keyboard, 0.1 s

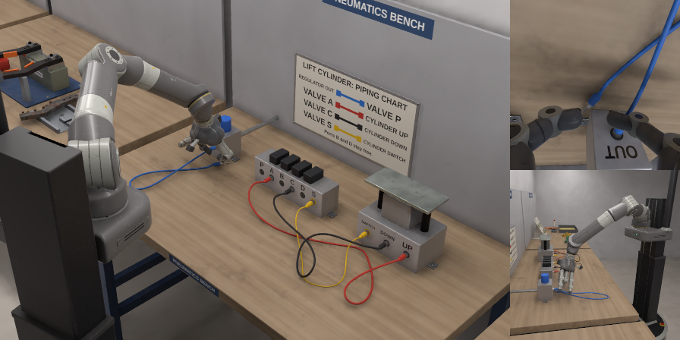R -137 1349 2167, 14 93 33, -77 -10 62, 28, tips 0 -27 158, 30 125 157, 0 25 160, -30 125 157. Base. Camera 1401, 0 54 84, 100 0 0

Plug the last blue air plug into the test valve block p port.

> a2 f7 w3 x1
